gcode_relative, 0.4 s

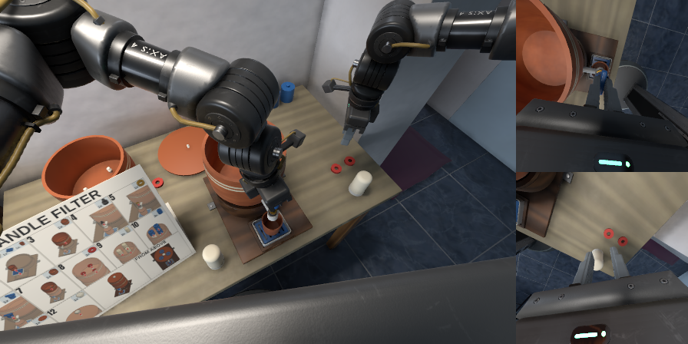R 540 -311 192, 0 0 -100, 91 -41 0, 30. L 363 -76 231, 8 -23 -97, -94 -33 0, 9. Base. Head -7 57. Camera 119 -10 717, 54 -7 -84, -13 -99 0

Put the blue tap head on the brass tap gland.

T2 G91 G1 X0.7 Y-1.6 Z-7.2 A-0.1 B0.1 C0.4 S6.1
